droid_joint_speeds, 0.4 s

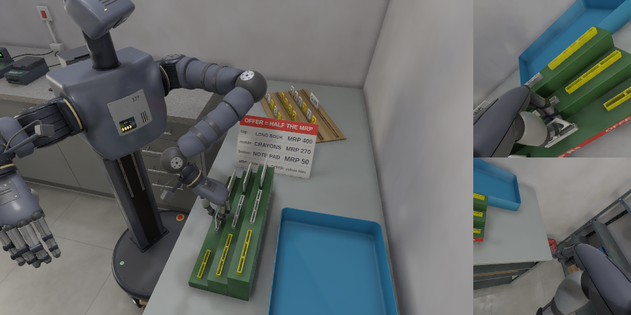R joints 115 94 -80 137 85 -93 52, 369 -360 1155, 0 0 -100, 98 -17 0, 96, tips 15 -12 123, 21 106 124, 4 106 125, -13 107 122, -28 104 102. L joints 98 8 -111 109 61 -95 131, 475 7 946, 3 4 -100, -88 -47 -4, 0, tips 15 -40 125, 24 -54 126, 7 -54 126, -10 -43 56, -22 -42 51. Torso joints 712. Base. Camera 884 -344 1641, -51 55 -66, 74 67 -1

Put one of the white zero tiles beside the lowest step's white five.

[0.00, 0.00, 0.00, 0.00, 0.00, 0.00, 0.00, 0.00, 0.000, 0.000, 0.000, 0.000, 0.000, 0.000, 0.000, 0.000, 0.000, 0.000, 0.000, 0.000, 0.000, 0.000, 0.000, -0.02, 0.00, 0.01, -0.04, 0.05, 0.01, -0.06, 1.00, 0.000, 0.000, 0.000, 0.000, 0.000, 0.000, 0.000, 0.000, 0.000, 0.000, 0.000, 0.000, 0.000, 0.000, 0.000, 0.000, 0.000, 0.000, 0.000]
